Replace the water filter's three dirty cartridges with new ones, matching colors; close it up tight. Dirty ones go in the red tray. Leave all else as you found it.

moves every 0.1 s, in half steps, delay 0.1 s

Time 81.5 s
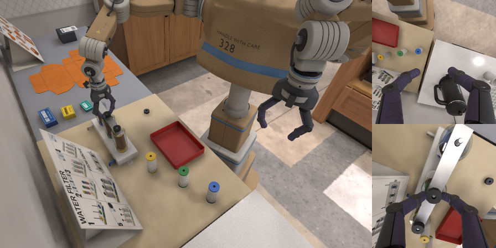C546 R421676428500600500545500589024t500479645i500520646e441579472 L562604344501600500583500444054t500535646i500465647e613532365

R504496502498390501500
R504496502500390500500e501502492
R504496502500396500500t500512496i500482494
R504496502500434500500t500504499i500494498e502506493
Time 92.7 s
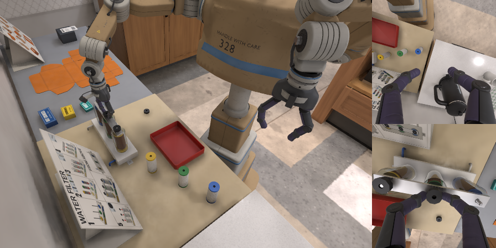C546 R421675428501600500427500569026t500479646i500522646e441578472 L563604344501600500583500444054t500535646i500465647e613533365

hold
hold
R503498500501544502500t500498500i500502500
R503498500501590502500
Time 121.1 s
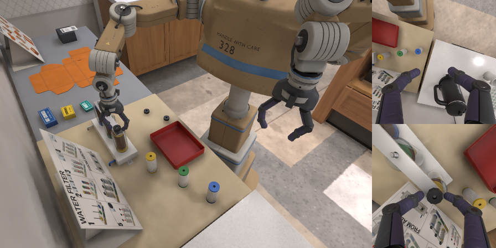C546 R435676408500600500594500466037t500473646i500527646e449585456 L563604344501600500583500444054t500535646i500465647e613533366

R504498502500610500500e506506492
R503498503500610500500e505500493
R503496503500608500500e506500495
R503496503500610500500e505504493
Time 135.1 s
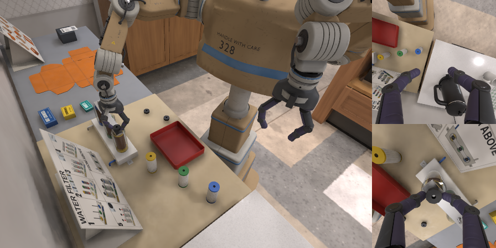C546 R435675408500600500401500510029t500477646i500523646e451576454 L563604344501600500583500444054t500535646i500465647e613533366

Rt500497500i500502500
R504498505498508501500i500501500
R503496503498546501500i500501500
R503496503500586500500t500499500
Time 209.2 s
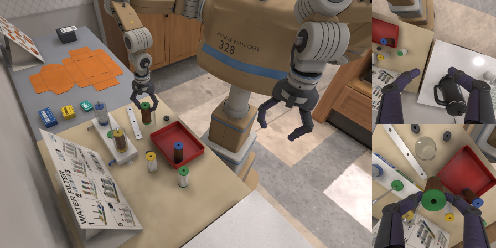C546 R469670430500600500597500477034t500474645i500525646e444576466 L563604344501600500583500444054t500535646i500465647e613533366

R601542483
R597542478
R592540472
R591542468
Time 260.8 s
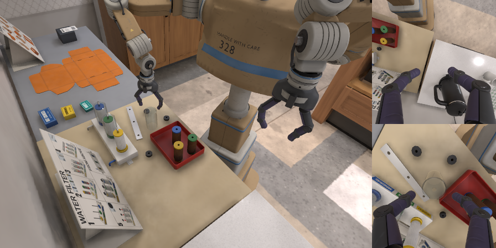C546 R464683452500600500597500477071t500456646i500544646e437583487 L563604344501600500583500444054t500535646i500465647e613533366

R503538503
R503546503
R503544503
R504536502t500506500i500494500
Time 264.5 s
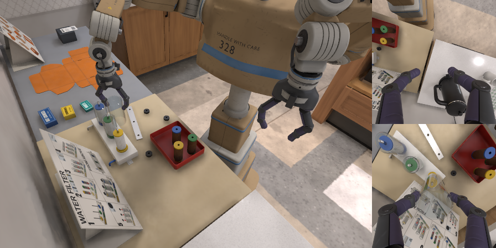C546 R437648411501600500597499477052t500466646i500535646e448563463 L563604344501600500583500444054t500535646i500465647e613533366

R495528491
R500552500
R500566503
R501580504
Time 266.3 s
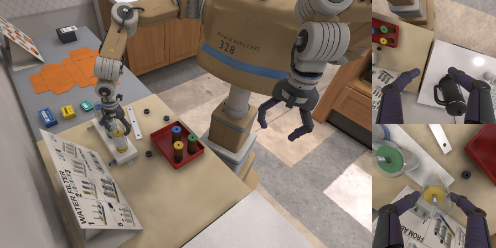C546 R435682408500600500597500477052t500466646i500535646e450585455 L563604344501600500583500444054t500535646i500465647e613533366

hold
hold
hold
R503504503
R503512503
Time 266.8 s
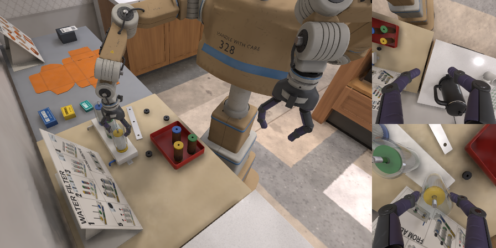C546 R435683408500600500597500477052t500466646i500535646e450586454 L563604344501600500583500444054t500535646i500465647e613533366

R504516502
R504514502
R503508503
hold
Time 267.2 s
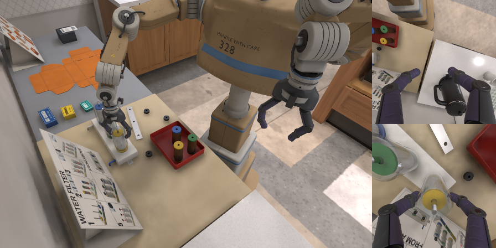C546 R436687408500600500597500477052t500466646i500535646e451588454 L563604344501600500583500444054t500535646i500465647e613533366

hold
hold
R503498500
R503500500
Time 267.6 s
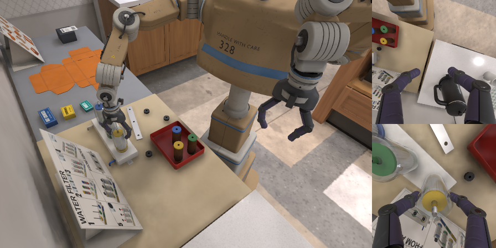C546 R435688408500600500597500477052t500466646i500535646e451589454 L563604344501600500583500444054t500535646i500465647e613533366

R503502503
R503504503t500517496i500474493
Rt500506499i500491499
Rt500499500i500501500
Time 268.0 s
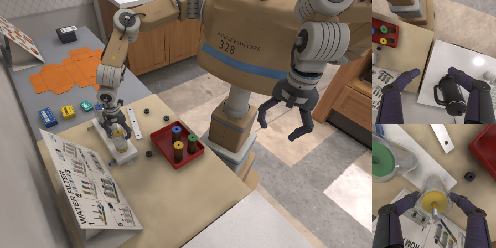C546 R435689408500600500597500477052t500466646i500535646e451589453 L563604344501600500583500444054t500535646i500465647e613533366

Rt500497500i500503500
Rt500495500i500505500
Rt500491500i500509500
Ri500507500
Ri500504500
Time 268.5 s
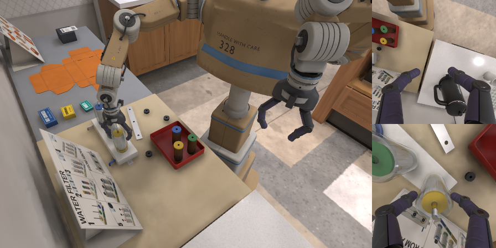C546 R435689408500600500597500477068t500458646i500542647e451590453 L563604344501600500583500444054t500535646i500465647e613533366

R503494503t500499500
R503482503
R503466503
R503444503
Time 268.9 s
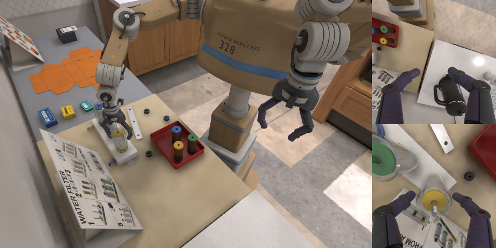C546 R436687408500600500597500477072t500455646i500544646e451589454 L563604344501600500583500444054t500535646i500465647e613533366

R503428503
R503438503
R504456502
R503478503
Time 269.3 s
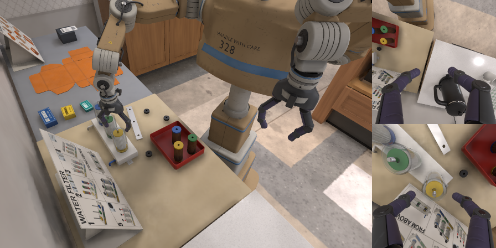C546 R436673408500600500597500477072t500455646i500544646e449580457 L563604344501600500583500444054t500535646i500465647e613533366

R503490503
hold
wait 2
Rt500496502i500504501
Rt500486503i500514502
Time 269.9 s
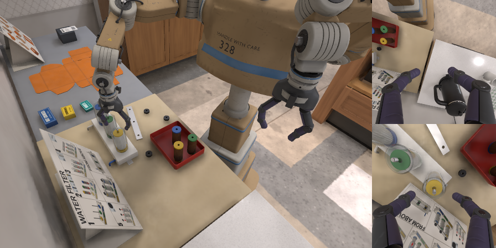C546 R436673408500600500597500477074t500454646i500545647e449579457 L563604344501600500583500444054t500535646i500465647e613533366

Rt500480502i500523501
Rt500477499i500524499
Rt500485498i500517498
Rt500490498
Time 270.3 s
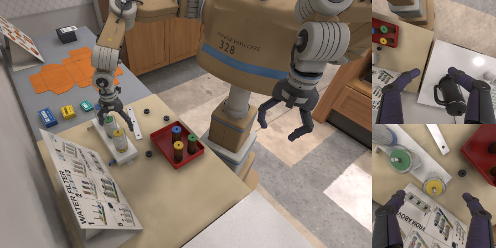C546 R436673408500600500597500477121t500431648i500569648e449579457 L563604344501600500583500444054t500535646i500465647e613533366

Rt500496499
hold
R503496503t500506500i500494500
R503484503500498500500t500513500i500488500
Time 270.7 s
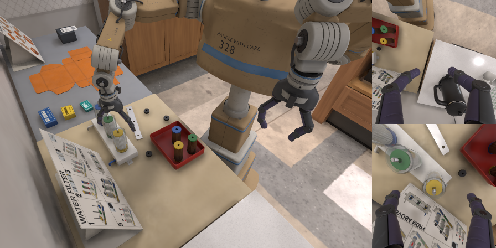C546 R436673409500600500597500477126t500426646i500572647e449579457 L563604344501600500583500444054t500535646i500465647e613533366

R502472509i500489500
R505470525500492500500t500509499i500489499
R508474540500486500500t500506500i500489500
R507488549500484500500t500506500i500489500e483482535
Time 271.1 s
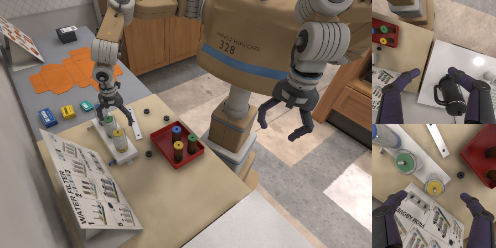C546 R436667413500600500599500483100t500440646i500557647e446575462 L563604344501600500583500444054t500535646i500465647e613533366

R507498552500482500500t500506500i500488500
R507502555502482499500t500507500i500488497
R507504555502482499500t500507500i500488493
R507504552500482500500t500508500i500487486
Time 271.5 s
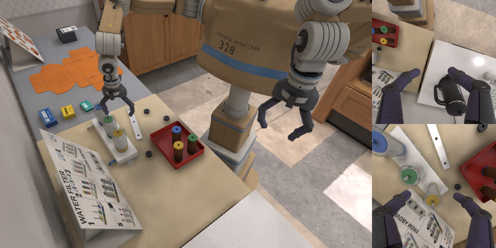C546 R437668424500600500600500497076t500449646i500541644e441573473 L563604344501600500583500444054t500535646i500465647e613533366

R508504553500482500500t500508498i500488487
R508504556502482499500t500508495i500492491
R507502555502482499500t500508491i500497496
R508502553500480500500t500510489i500498499
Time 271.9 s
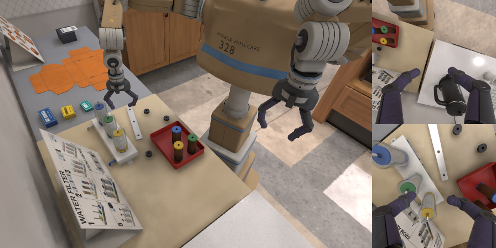C546 R438669434500600500600500509055t500458643i500530631e439573481 L563604344501600500583500444054t500535646i500465647e613533366

R507504552500480500500t500511489
R507506552500482500500t500508498i500494498
R508508553500482500500t500496504i500499500e495516544
R507512549501484502500t500498500i500501500e495518541
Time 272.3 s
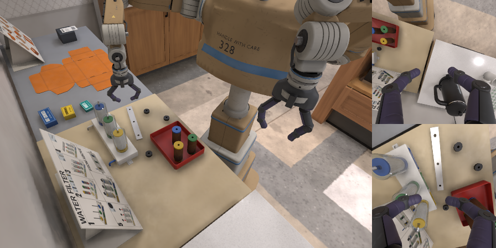C546 R440671446500600499597500523040t500470634i500526630e437574492 L563604344501600500583500444054t500535646i500465647e613533366

R507520546502484499500t500501495
R506530542502486499500t500504494
R504536533500488500500t500501499i500498500e498528523
R505542522501492502500t500505499i500489496e496532508
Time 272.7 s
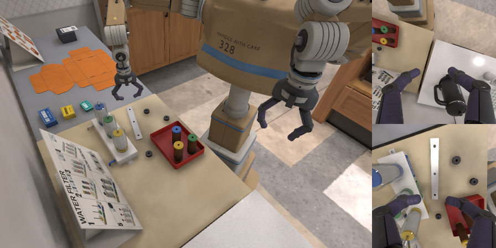C546 R441678456500600500594500535042t500469631i500528630e437580502 L563604344501600500583500444054t500535646i500465647e613533366

R504546515500496500500t500502499i500501500e499528496
R504546507t500501499
R503548503i500506502
R504550502e501534486
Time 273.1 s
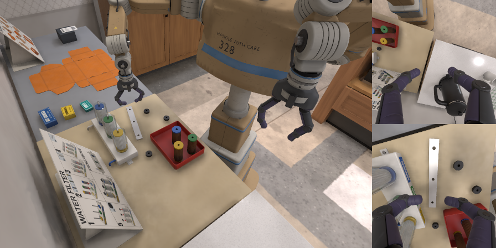C546 R441688458501600500593499537039t500471630i500527630e437584501 L563604344501600500583500444054t500535646i500465647e613534366

R503548500e502538487
R503546500e503532482
R503548500e503526479
R501544502
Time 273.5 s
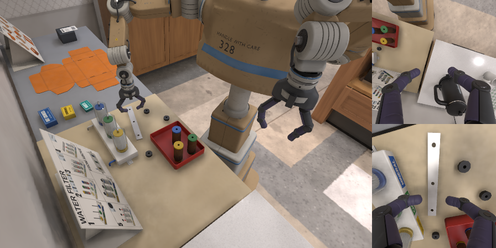C546 R441701458501600500593499537040t500471630i500528630e437593497 L563604344501600500583500444054t500535646i500465647e613533366

R501538502
R503528500
R504516502
R504504502
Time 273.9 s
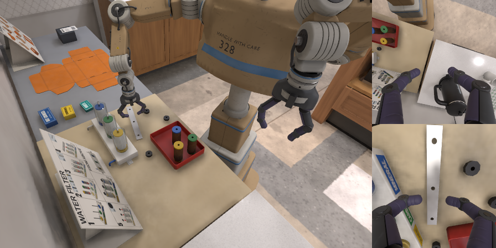C546 R441708458501600500593499537040t500471630i500528630e438596495 L563604344501600500583500444054t500535646i500465647e613533366

R503500500
hold
R503496500
hold
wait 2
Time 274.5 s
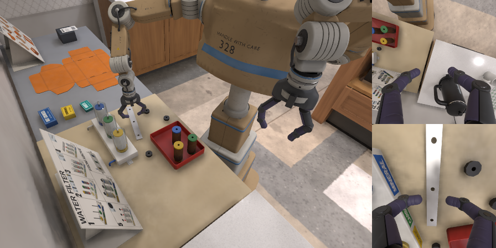C546 R441708458501600500593499537040t500471630i500528630e438597495 L563604344501600500583500444054t500535646i500465647e613533366

R502496499
hold
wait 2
R501506502
R501520502
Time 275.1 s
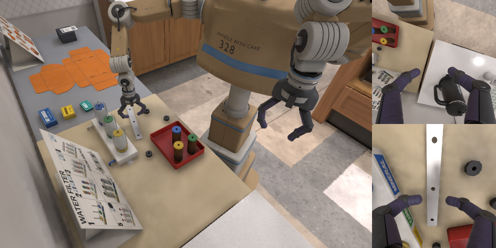C546 R441708457501600500593500537040t500471630i500528630e438597494 L563604344501600500583500444054t500535646i500465647e613533366

R501534502
R501544502500498503500
R501536502
R501522502
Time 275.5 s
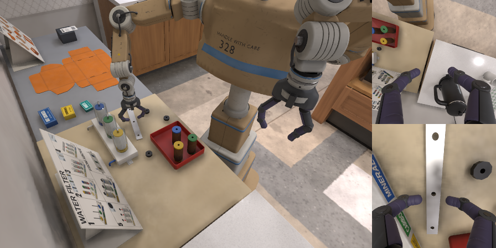C546 R441716457500600500593500537040t500471630i500528630e439602491 L563604344501600500583500444054t500535646i500465647e613533366

R501514502500500500500
R501510502
R503504500
hold
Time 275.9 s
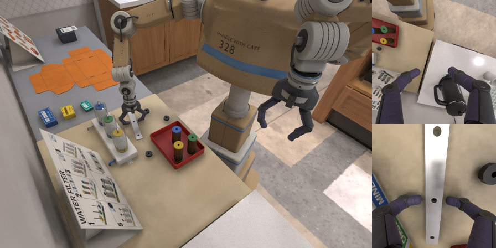C546 R440720458500600500593500537040t500471630i500528630e440605490 L563604344501600500583500444054t500535646i500465647e613533366

hold
Rt500507500i500496501
hold
R503500500i500496501
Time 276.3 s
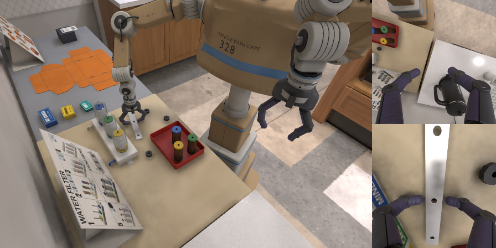C546 R440720457500600500593500537033t500476629i500526630e440605490 L563604344501600500583500444054t500535646i500465647e613533366

Ri500496501
Rt500496501i500496501
Ri500496501
Ri500496501
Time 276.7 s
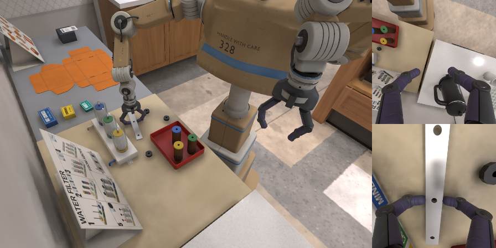C546 R440720457500600500593500538029t500476629i500522630e440605490 L563604344501600500583500444054t500535646i500465647e613533366

Rt500504499i500494498
Rt500514494i500482490
Rt500521489i500472481
Rt500521488i500470478
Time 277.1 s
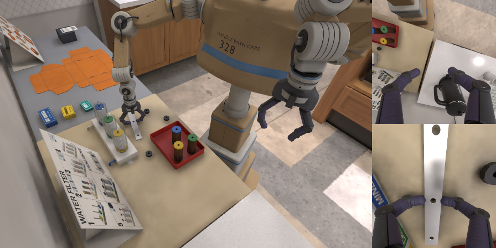C546 R440720457500600500593500537024t500478629i500519629e440605490 L563604344501600500583500444054t500535646i500465647e613533366

Rt500523488i500468478
Rt500523487
Ri500468477
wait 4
R504492502
R504482502
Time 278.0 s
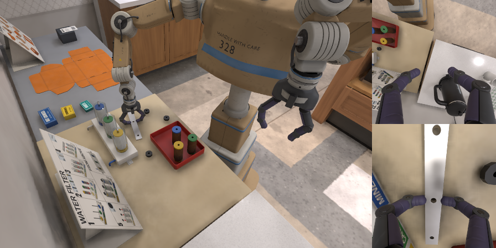C546 R440720457500600500593500537024t500479629i500519630e440605490 L563604344501600500583500444054t500535646i500465647e613533366

R503468500
R503458500
R503458500
R503464500
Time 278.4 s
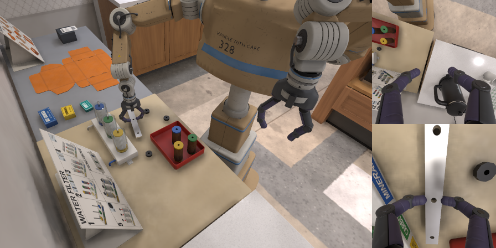C546 R440715458500600500593500537024t500479630i500520630e439601492 L563604344501600500583500444054t500535646i500465647e613533366

R503478500
hold
hold
hold
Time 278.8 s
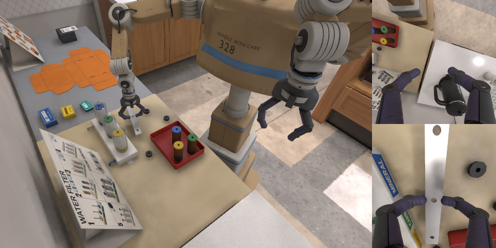C546 R440710457500600500593500537024t500479630i500520630e438599494 L563604344501600500583500444054t500535646i500465647e613533366

R501484502
R501466502e495478504
R502440499e493466511
R500418494500498500500e493456516
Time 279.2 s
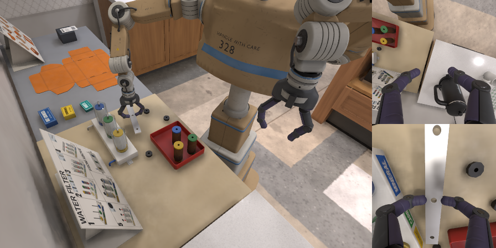C546 R440706458500600500593500537024t500479630i500520630e438594496 L563604344501600500583500444054t500535646i500465647e613533366

R493408482500496500500
R481406469500492500500
R471414454502488499500
R465424440502486499500
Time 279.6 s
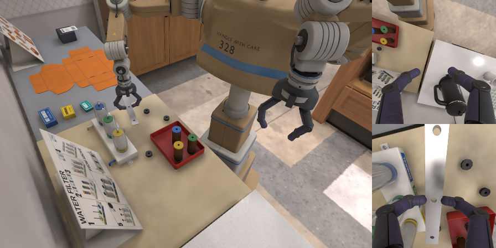C546 R438689454500600499591501541024t500479630i500520630e437587498 L563604344501600500583500444054t500535646i500465647e613533366

R462430433500484500500
R460432431501482502500
R460436434501482502500
R463442440500484500500
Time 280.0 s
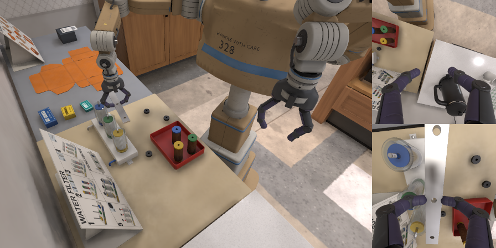C546 R428674440500600500586500551024t500479630i500520630e437580488 L563604344501600500583500444054t500535646i500465647e613533366

R470462449500488500500
R480486464500492503500
R490518482500496503500
R498538494
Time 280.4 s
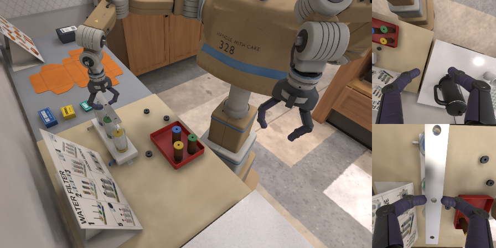C546 R421667429501600500581499559024t500479630i500520630e440577476 L563604344501600500583500444054t500535646i500465647e613533366

R501536502
R504522502
R504506502
hold
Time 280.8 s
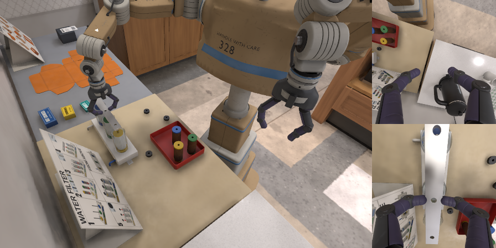C546 R420675428500600500580500560024t500479630i500520630e440581473 L563604344501600500583500444054t500535646i500465647e613533366

R504496502
hold
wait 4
R505496503
hold
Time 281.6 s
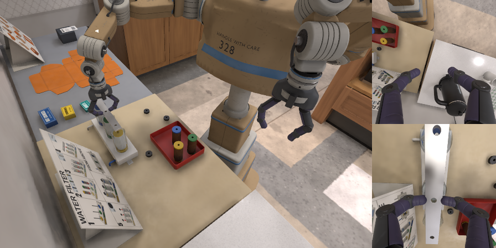C546 R420675428500600500580500559024t500479630i500520630e440581473 L563604344501600500583500444054t500535646i500465647e613533366

hold
hold
R503498500500498500500e505496488
R503502500
R504506502
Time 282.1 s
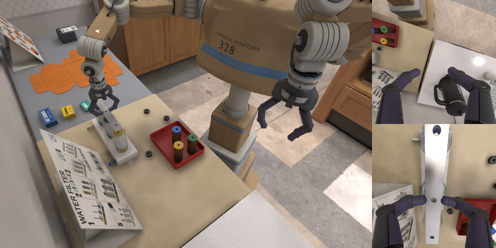C546 R421675428500600500580500560024t500479630i500520630e440581473 L563604344501600500583500444054t500535646i500465647e613533366

R503508503
R503506503
R504504502
hold
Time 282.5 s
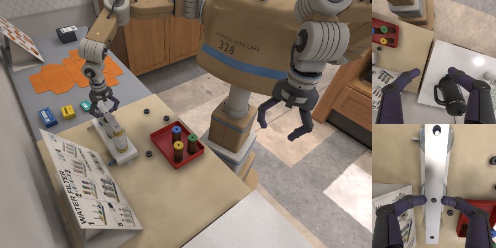C546 R420678429500600500580500560024t500479630i500520630e441582473 L563604344501600500583500444054t500535646i500465647e613533366

hold
hold
R504504502
R504512502
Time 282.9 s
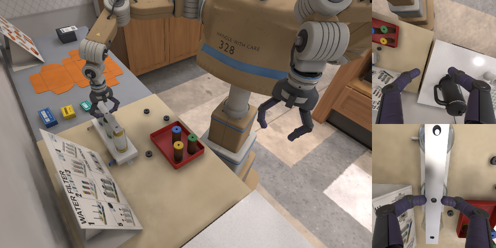C546 R421678428500600500580500560024t500479630i500520630e441582473 L563604344501600500583500444054t500535646i500465647e613533366

R504514502
R504514502
R503506500
hold
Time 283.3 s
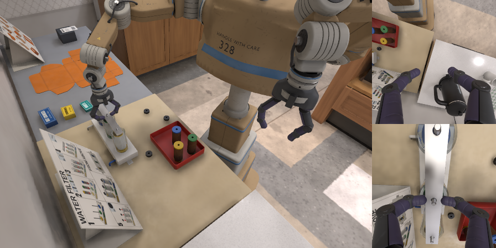C546 R421682428500600500580500560024t500479630i500520630e441585472 L563604344501600500583500444054t500535646i500465647e613533366

R504496502
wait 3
R504498502t500517490i500473483
Rt500506497i500489496
Rt500499500i500501500
